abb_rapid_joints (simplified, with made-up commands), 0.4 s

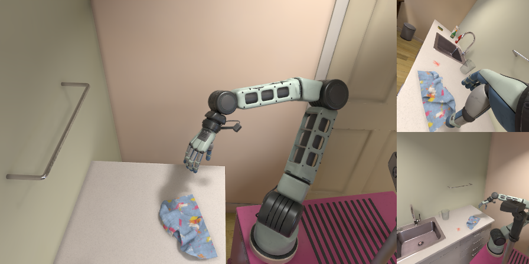R joints -48 -51 -46 127 -2 55 -44, 542 -164 1026, 13 15 -98, 66 73 20, 70, tips 12 -2 104, 18 81 106, 3 81 105, -10 82 102, -24 82 89. Camera 665 634 1900, -10 -73 -67, -99 13 1
MoveAbsJ [-47.9,-51.2,-46.0,127.4,-2.2,54.8,-44.4], v10, fine, tool0;
g_MoveTo 70.4;
Set_thumb [12.5,-2.1,104.3];
Set_index [17.7,81.0,105.7];
Set_middle [3.4,80.8,105.2];
Set_ring [-10.4,81.7,102.2];
Set_little [-23.7,81.8,89.0];

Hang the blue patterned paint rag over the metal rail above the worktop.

MoveAbsJ [-50.1,-52.0,-49.8,127.3,-3.5,54.6,-47.3], v60, fine, tool0;
g_MoveTo 70.5;
Set_thumb [12.7,-2.6,104.5];
Set_index [17.6,80.9,105.7];
Set_middle [3.4,81.3,105.2];
Set_ring [-10.5,81.8,102.3];
Set_little [-23.7,81.7,89.0];
